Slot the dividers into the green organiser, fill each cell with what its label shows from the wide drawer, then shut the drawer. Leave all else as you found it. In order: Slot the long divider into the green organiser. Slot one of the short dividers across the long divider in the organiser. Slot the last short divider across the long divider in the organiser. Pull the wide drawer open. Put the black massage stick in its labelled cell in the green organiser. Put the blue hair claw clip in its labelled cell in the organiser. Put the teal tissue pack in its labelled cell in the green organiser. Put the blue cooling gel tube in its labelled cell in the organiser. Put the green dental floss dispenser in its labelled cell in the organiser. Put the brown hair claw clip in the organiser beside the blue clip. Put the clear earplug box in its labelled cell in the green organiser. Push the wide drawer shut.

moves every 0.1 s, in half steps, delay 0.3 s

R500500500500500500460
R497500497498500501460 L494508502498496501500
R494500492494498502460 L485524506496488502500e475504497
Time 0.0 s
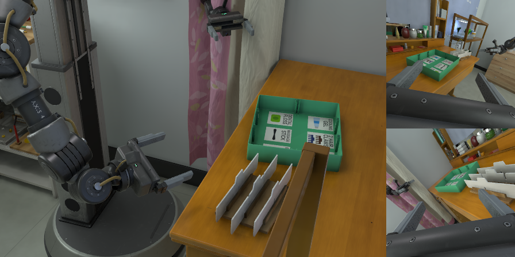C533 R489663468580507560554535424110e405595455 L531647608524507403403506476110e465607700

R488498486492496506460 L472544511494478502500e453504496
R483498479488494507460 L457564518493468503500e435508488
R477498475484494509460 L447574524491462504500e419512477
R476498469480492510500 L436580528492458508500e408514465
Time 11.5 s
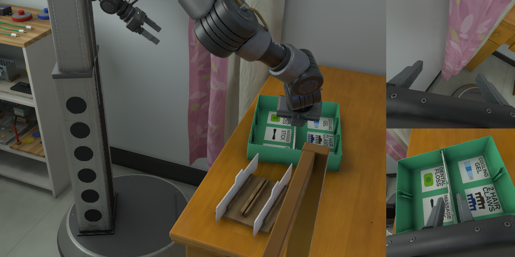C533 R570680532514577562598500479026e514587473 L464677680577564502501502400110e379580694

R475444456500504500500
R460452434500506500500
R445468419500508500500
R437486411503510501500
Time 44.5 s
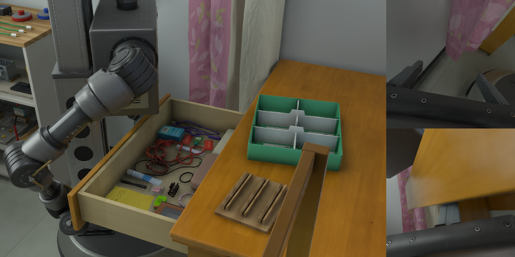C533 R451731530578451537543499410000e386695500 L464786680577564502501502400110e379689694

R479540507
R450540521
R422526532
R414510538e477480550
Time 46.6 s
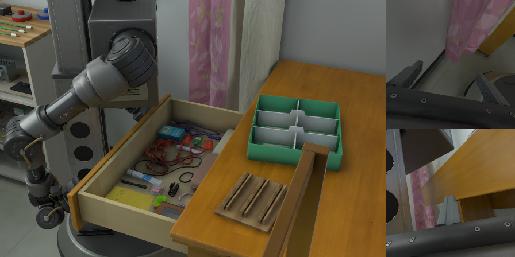C533 R431730538578450538543500410000e381685518 L464778680577564502501502400110e379681694

R500454500e498454501 L500454500e499454498
R500454500e500456500 L500454500e500454500
R500454500e500454500 L500454500e500454500
R500456500e501456502 L500458500e502456499
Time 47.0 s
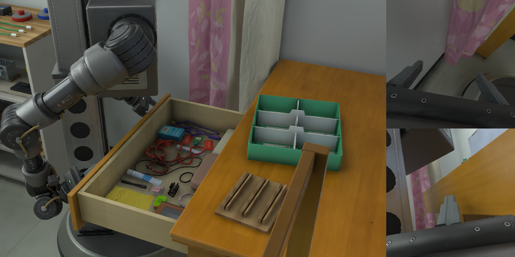C533 R431721538578450538543500410000e380675518 L464768680577564502501502400110e379671695

R500454500e501454502 L500454500e500454500
R500454500e500454500 L500452500e500454500
R500456500e500456500 L500454500e500454500
R500456500e500456500 L500456500e500456500
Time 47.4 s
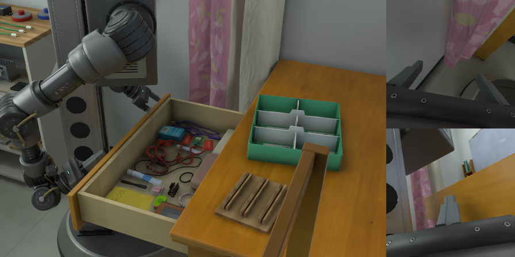C533 R431712538578450538543500410000e380666518 L464759680577564502501502400110e379662695

R500454500e500454500 L500456500e500456500
R500454500e500456500 L500456500e500456500
R500456500e500456500 L500456500e500456500
R502458499e500456500 L500456500e500456500
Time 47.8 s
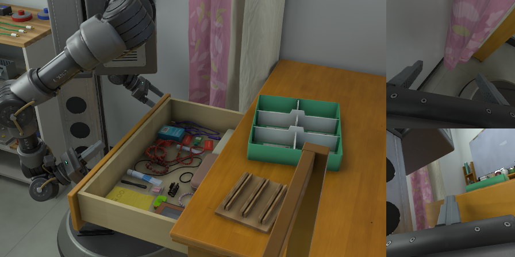C533 R431703538578450538543500410000e380658518 L464750680577564502501502400110e379653695

R502458499e503458501 L500458500e500458500
R500456500e500456500 L500456500e500456500
R500458500e501458502 L502458499e502458499
R500462500e503460503 L502460499e501460497
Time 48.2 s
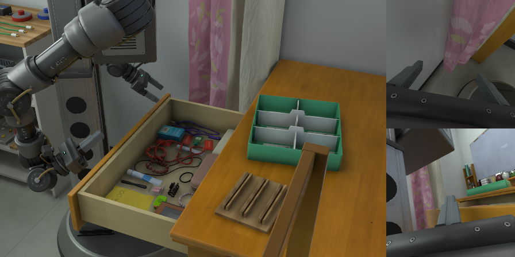C533 R431694538578450538543500410000e380649518 L464741680577564502501502400110e379645695

R500470500e508468503 L500470500e504466494
R500480500e505478502 L500480500e503478497
hold
hold
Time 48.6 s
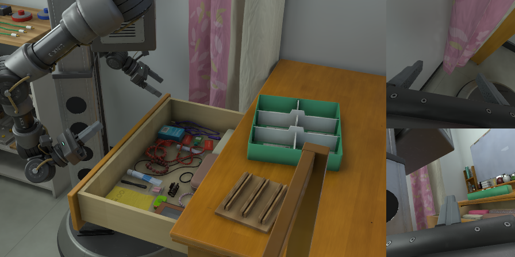C533 R431686538578450538543500410000e381641518 L464733680577564502501502400110e379636694

hold
hold
hold
R499496498 L500496500
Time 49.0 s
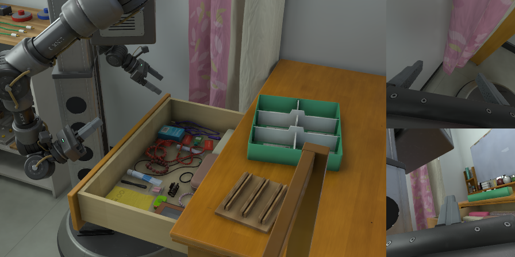C533 R431684538578450538543500410000e381638518 L464731680577564502501502400110e380634694

R500488500e500488500 L500488500e500488500
R500476500e501476502 L500476500e500476500
R500466500e503466501 L500466500e501464497
R500456500e500456500 L499456498e500456500
R500446500e497448497 L500446500e499448503
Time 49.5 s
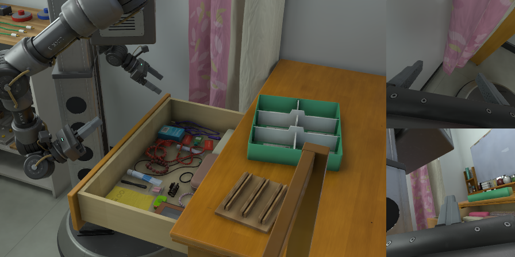C533 R431683538578450538543500410000e381637518 L464730680577564502501502400110e379633694

R500442500e494444496 L500442500e497444503
R500444500e495446498 L500444500e497446503
R500450500e497450499 L500450500e498452501
R500456500e501456502 L500456500e500456500
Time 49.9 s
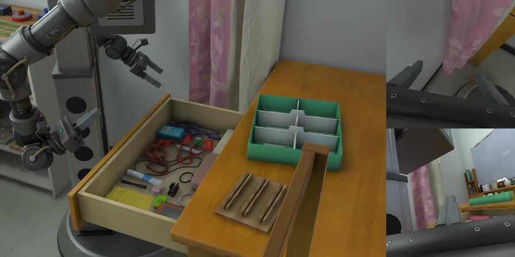C533 R431674538578450538543500410000e381629518 L464722680577564502501502400110e379625694

R500456500e500456500 L500456500e500456500
R502456499e501456502 L499456498e500456500
R502454499e500454500 L500452500e500454500
R500456500e501456502 L500456500e499456498
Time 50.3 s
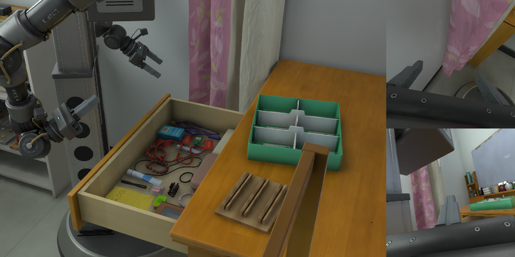C533 R430664538578450538543500410000e380619518 L464711681577564502501502400110e379615695

R500454500e499454498 L500454500e500454500
R500456500e500456500 L500456500e500456500
R500454500e500454500 L500454500e500456500
R500454500e500454500 L500454500e500454500
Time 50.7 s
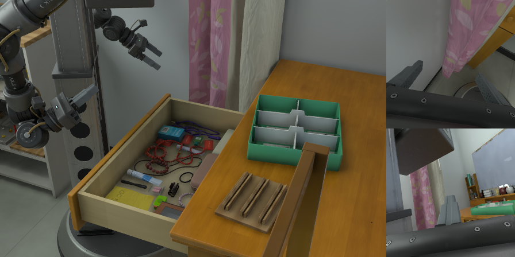C533 R431655538578450538543500410000e380610518 L464703680577564502501502400110e379606695

R500454500e500454500 L500454500e500454500
R500456500e500456500 L500456500e500456500
R500458500e501458502 L502458499e500458500
R500456500e500456500 L502458499e500458500
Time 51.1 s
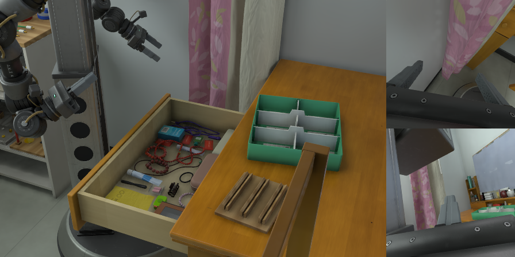C533 R431646538578450538543500410000e380601518 L464694680577564502501502400110e379597695

R500458500e501458502 L500458500e502458499
R500458500e500456500 L500456500e500456500
R500458500e503458501 L500458500e499458498
R500462500e505462502 L500462500e503460497
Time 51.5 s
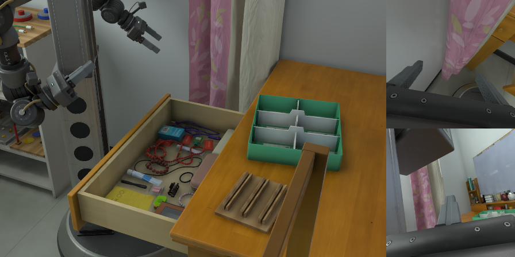C533 R431638538578450538543500410000e380593518 L464685680577564502501502400110e379589695

R500474500e506470504 L500474500e505470496
R502486499e505484502 L500486500e503482497
hold
hold
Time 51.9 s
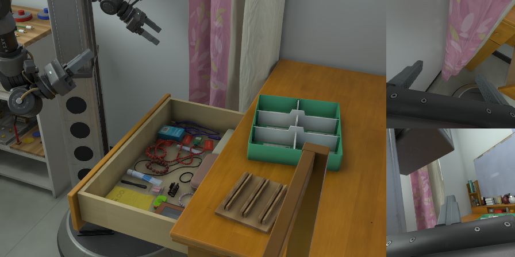C533 R430630538578450538543500410000e381584518 L464677680577564502501502400110e379580694

hold
R522502500498494505500
R546506503495490509500
R563510500492488512500
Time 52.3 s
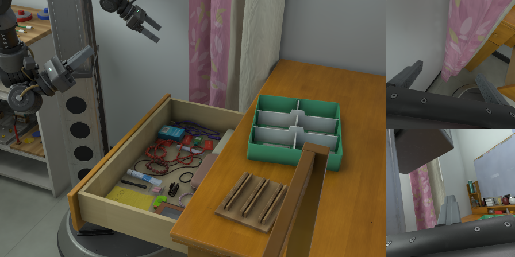C533 R431628538578450538543500410000e381583518 L464675680577564502501502400110e380578694

R566514499489488515500
R566516497487490516500e565532374
R570518491488492518500e591532348
R576524484483494522500e607516339
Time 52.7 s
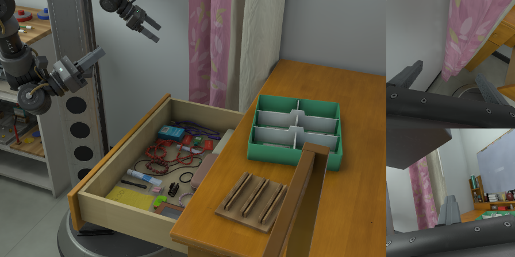C533 R440630539578457544549499413000e384584510 L464675681577564502501502400110e380578694

R580532478478496526500e606500357 L502498499
R579542476474498530500e591488385
R577546472472502531500e579486409
R570546469470506532500e566484430
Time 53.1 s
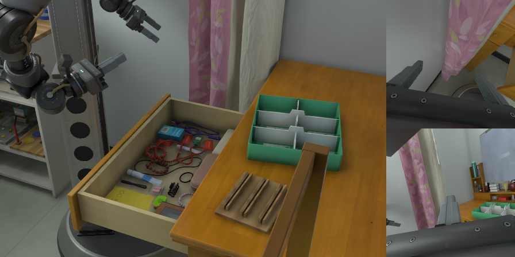C533 R454634536581472552553497415000e400590483 L464675680577564502501502400110e379578694

R564546465472510531500e551484446
R558548461474514530500
R552548457474516530500
R547546457476518531500
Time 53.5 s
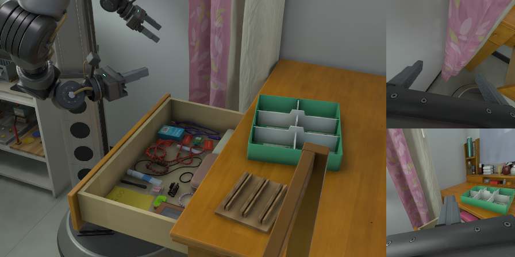C533 R469642531585499552552492415000e416588464 L464675680577564502501502400110e379578694

R543544456478520531500
R536544457478522531500
R531544455479524528500
R529544454480524530500
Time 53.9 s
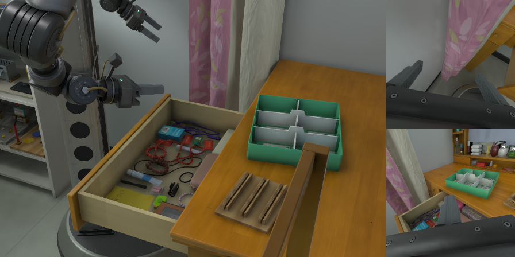C533 R479652523588525541545488411000e422585457 L464675680577564502501502400110e379578694

R527544454482524529500
R524542453482526531500
R520542455484526530500
R518540456484526530500
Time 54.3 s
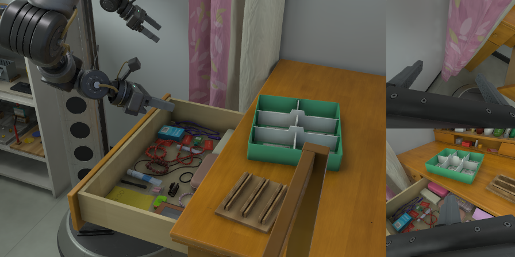C533 R485660514586546522533483407000e424584456 L464675680577564502501502400110e379578694

R517540456486528529500
R516540455486528529500
R512540456489528531500
R511538454491530530500
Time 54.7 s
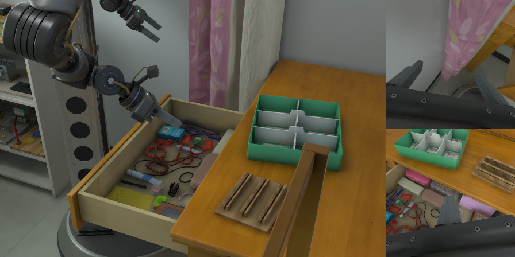C533 R489669505577564502521478405000e425586457 L464675680577564502501502400110e379578694

R508538458491530530500
R508538462493530531500
R507536465493530531500
R507532469495530530500
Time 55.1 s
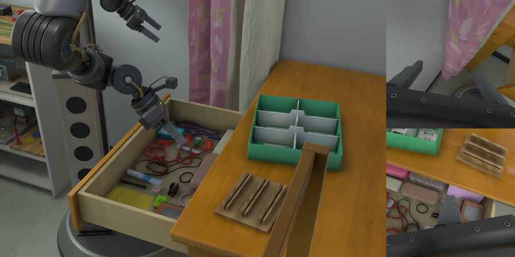C533 R492676496561577483507474404000e428590459 L464675680577564502501502400110e379578694

R505532476498528531500
R504530483500528530500
R500528489501530530500
R498524505504530531500
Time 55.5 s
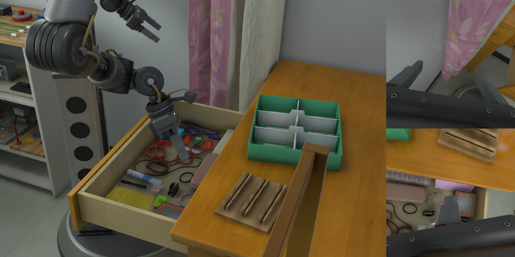C533 R493683490539587470493470405000e433594461 L464675680577564502501502400110e379578694

R488516524506528530500
R479502560510524524500
R471488592515516515500
R474474615518506506500
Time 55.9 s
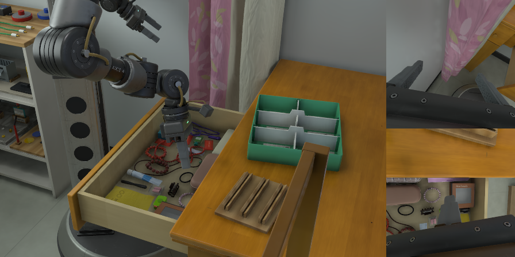C533 R493689489515593466481469407000e435598465 L464675680577564502501502400110e379578694

R474468617514496497500
R477468602511492491500
R477470585511490489500
R478470583511490489500e646486466
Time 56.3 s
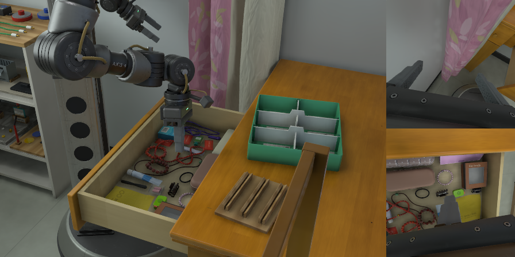C533 R488686507504596474475475406000e431604475 L464675681577564502501502400110e379578694

R475468582509490490500e652490491
R474466580509490490500e637500522
R472466585510488487500e632508552
R470462595511486485500e620520582
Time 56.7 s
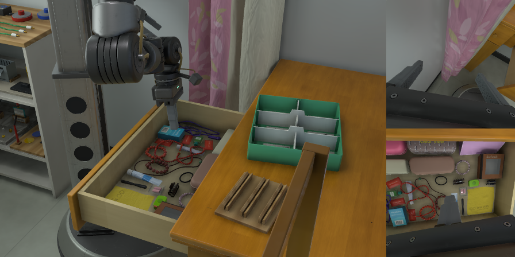C533 R484680524513597480479483404000e459601464 L464675680577564502501502400110e379578694

R469456604512484482500e603530609
R470454605513484479500e570538618
R473456598512484482500e539536610
R478466578509488485500
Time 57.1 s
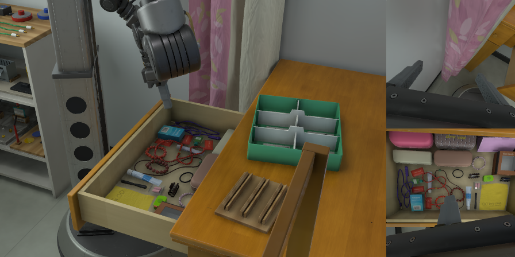C533 R479672542524596488486491401000e487602473 L464675680577564502501502400110e379578694

R486478549505492491500
R492490523
hold
hold
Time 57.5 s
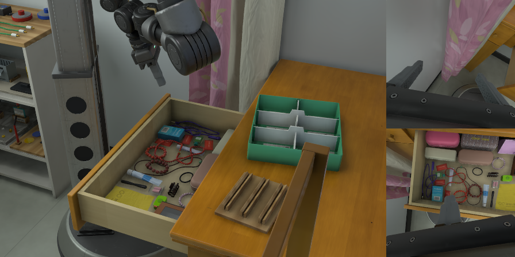C533 R474665559536593498495499400000e497609495 L464675681577564502501502400110e379578694

hold
R494514485502504504520
R487530469501506508500
R479552444501510517500
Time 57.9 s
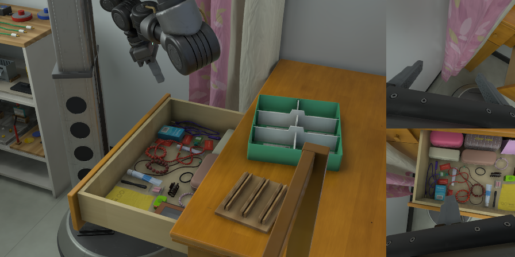C533 R474664561537593499496500400000e497610498 L464675680577564502501502400110e379578694

R473564429503514523500
R467572420504516524500
R467576419504516526500
R465578419504516526500
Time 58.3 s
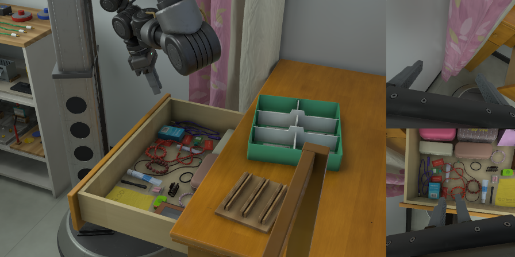C533 R471671554530595497491500400020e497608493 L464675681577564502501502400110e379578694

R464578418505516528500e547464487
R467576419505516528500e507472458
R464574418507516527500e456480419
R465572419508516525500e430484410
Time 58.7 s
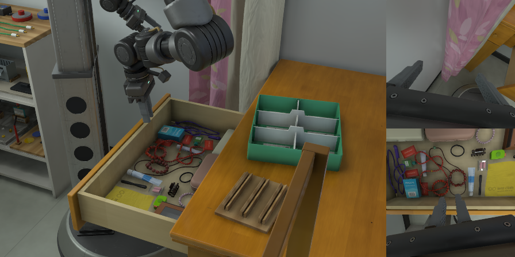C533 R464686538513599498480501402020e503602486 L464675680577564502501502400110e379578694

R467568425507516523500e422486420
R476554441508512518500e435490442
R482538457506508515500e452494463
R492518482503504507500e475498482
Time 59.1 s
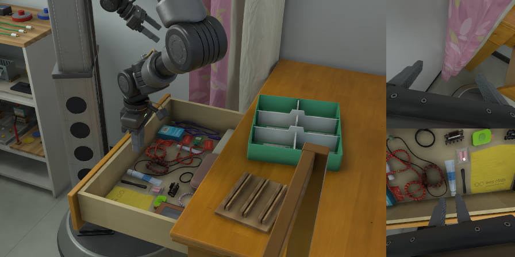C533 R458701522496600502469500405020e499598475 L464675680577564502501502400110e379578694

R497506493
hold
hold
hold
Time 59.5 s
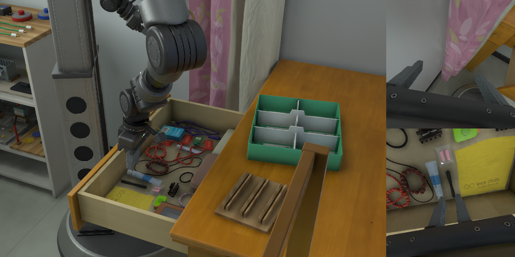C533 R455707515487599505464500407020e489596466 L464675680577564502501502400110e379578694

R501516502
R498534501
R497546499
R497548497
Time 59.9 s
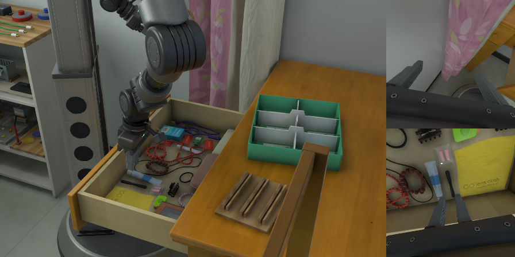C533 R455707515487599505464500407020e489596466 L464675680577564502501502400110e379578694

R500546500
R500544500
R500540500
R500534500
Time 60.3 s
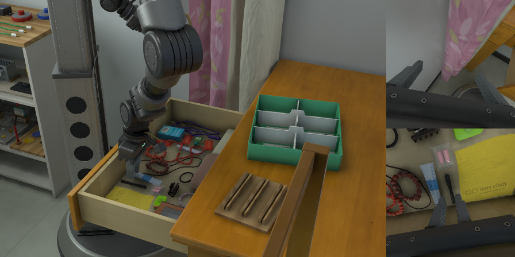C533 R455716514487599505464500407020e487600470 L464675680577564502501502400110e379578694

R498520501
R500508500
hold
hold
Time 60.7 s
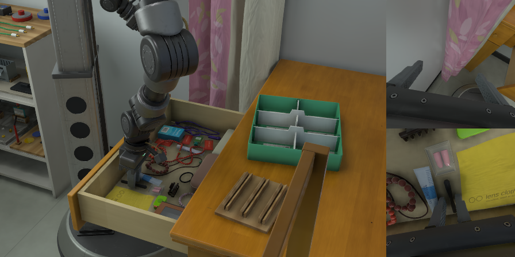C533 R454724514487599505465500407020e485604475 L464675680577564502501502400110e379578694

hold
hold
R500500500500502500480
hold
hold
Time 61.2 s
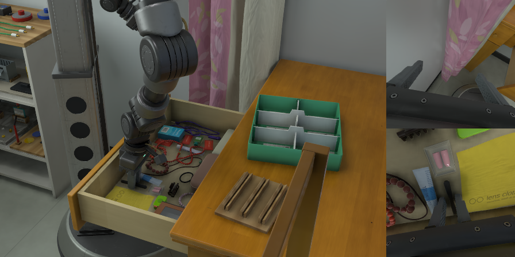C533 R454724514487599505464500407020e485605476 L464675680577564502501502400110e379578694

hold
R500488500500498500500
R501470502
R503442501e519470468
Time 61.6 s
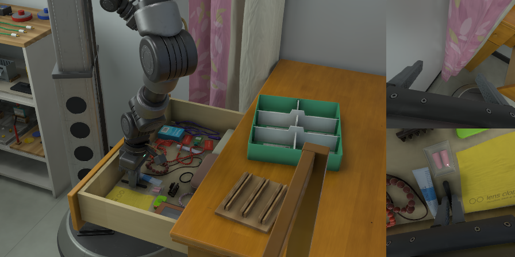C533 R454724514487599505464500407007e485605476 L464675680577564502501502400110e379578694

R505416502e525456455
R522404506500498500500e532450452
R547406515e542450461
R573416526500496500500e554454478
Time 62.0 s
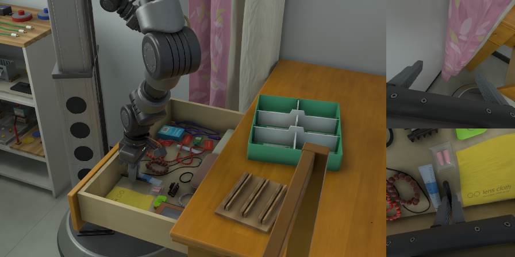C533 R455716515488599505465500407007e486602472 L464675680577564502501502400110e379578694

R591424532501496502500e562458494
R598432533501494502500e568464507
R601434534500494500500e574464517
R600436532498494501500
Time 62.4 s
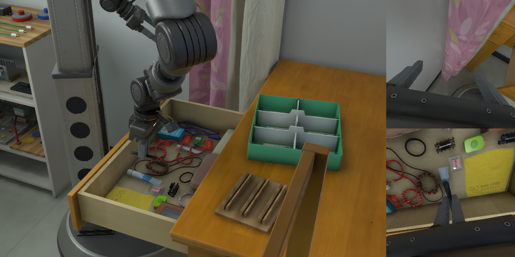C533 R465699518488599505466501406007e494592465 L464675680577564502501502400110e379578694

R602436532498496501500
R605442528498496501500
R608450527500494500500
R613460523500494500500
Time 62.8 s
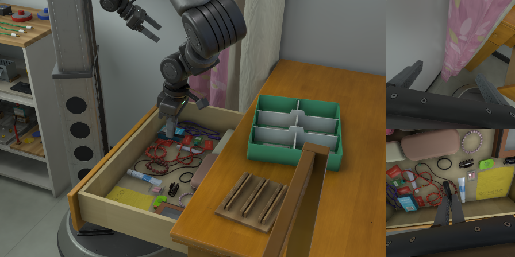C533 R484686525487599505470501405007e508585467 L464675680577564502501502400110e379578694

R619468520e561458533
R619478516498496501500
R622486513
R620492509500496500500
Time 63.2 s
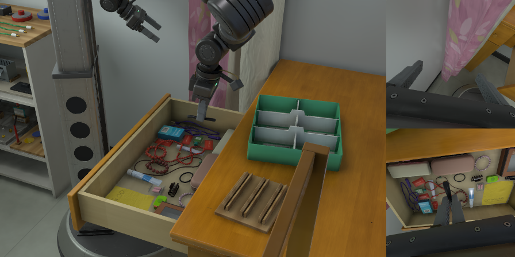C533 R506676530487599504473501404007e520577472 L464675680577564502501502400110e380578694

R620496507500496500500
R623496505500496500500
R622498506500496500500
R604498507
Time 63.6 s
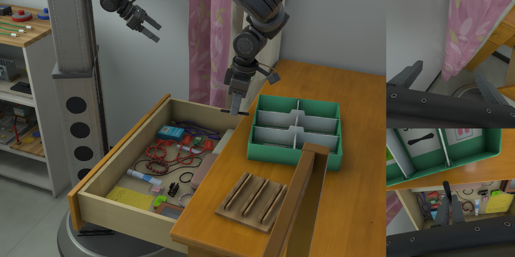C533 R529674532486599503475500403007e530571479 L464675680577564502501502400110e379578694

R582498505501496497500
R549498504
R523498499
hold
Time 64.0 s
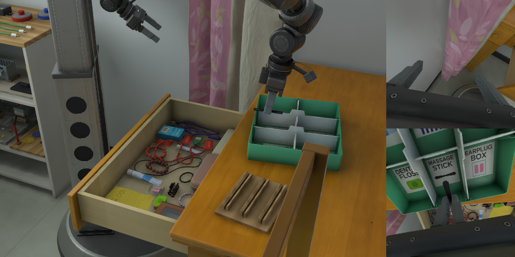C533 R552673534486599503477500403007e537568488 L464675680577564502501502400110e379578694

R499500498
hold
R498504501
R494516502498500501500
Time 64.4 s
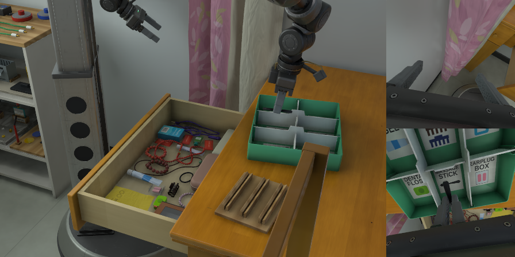C533 R556673534487599503479501402007e538567491 L464675680577564502501502400110e379578694

R492534501e499516520
R493552503
R496562502
R498562501
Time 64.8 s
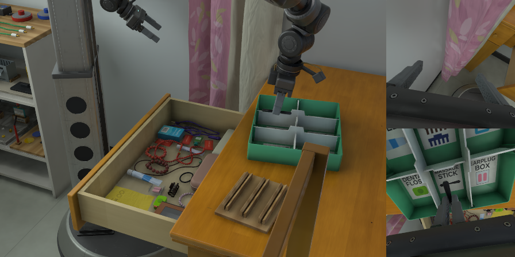C533 R555675534486599503479500402007e538568492 L464675680577564502501502400110e379578694

R502552499
R499542498
R498532501
R499518498
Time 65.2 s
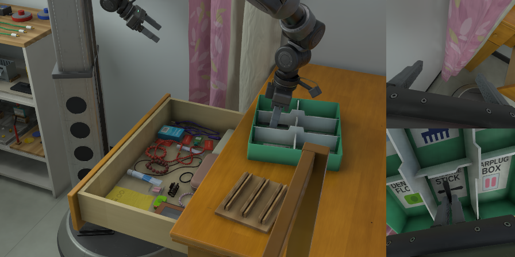C533 R555686534486599503479500402007e537574498 L464675680577564502501502400110e379578694

hold
R500500500
hold
hold
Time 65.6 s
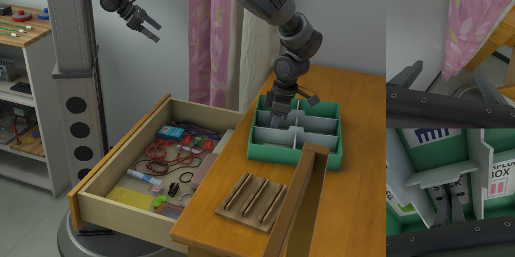C533 R555692534487599503479500402007e535578501 L464675680577564502501502400110e379578694

R500500500500500500523
hold
hold
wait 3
R500490500
